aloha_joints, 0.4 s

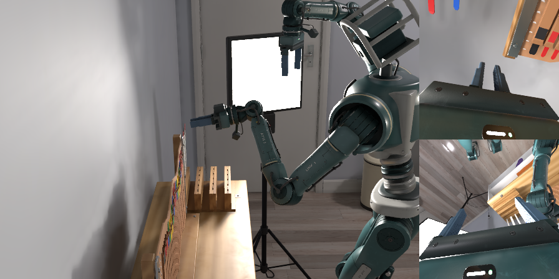R joints 145 12 -103 83 -37 97 -112, 352 -6 427, 0 0 -100, 0 100 0, 110. L joints 37 13 -22 112 -31 -83 39, 599 260 274, 86 47 -18, -48 88 0, 21. Torso joints 432. Base. Camera -302 1728 849, 47 -81 -35, -87 -49 -3
[0.642, 0.220, -0.391, 1.947, -0.545, -1.453, 0.681, 0.19, 2.525, 0.214, -1.800, 1.455, -0.653, 1.699, -1.950, 1.00, 0.432, 0.000, 0.000, 0.000]

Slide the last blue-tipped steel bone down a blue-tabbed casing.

[0.604, 0.116, -0.505, 1.693, -0.725, -1.310, 0.901, 0.19, 2.525, 0.214, -1.800, 1.455, -0.653, 1.698, -1.950, 1.00, 0.432, 0.000, 0.000, 0.000]
